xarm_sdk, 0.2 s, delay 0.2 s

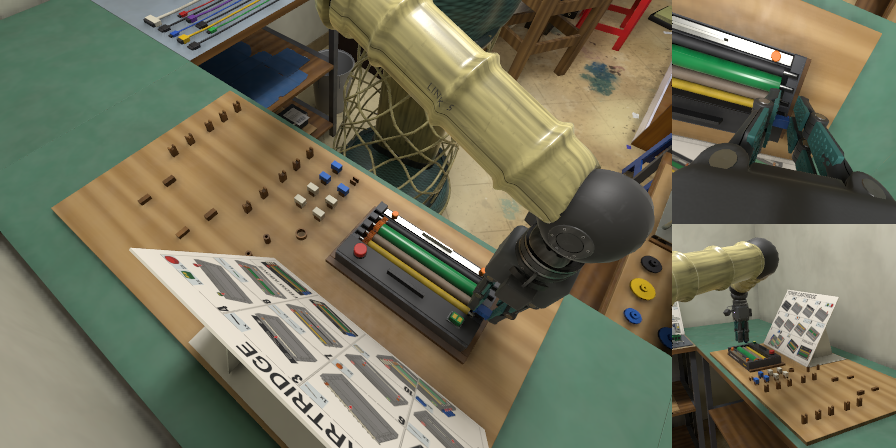R 714 408 88, 0 0 -100, 15 99 0, 21. Camera 986 290 585, -45 -26 -85, -51 86 1
arm.set_servo_cartesian([713.9, 408.4, 88.3, 179.9, -0.2, 171.5])
arm.set_gripper_position(158)

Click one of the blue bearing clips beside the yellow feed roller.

arm.set_servo_cartesian([714.8, 408.7, 85.6, 179.8, 0.0, 171.5])
arm.set_gripper_position(0)
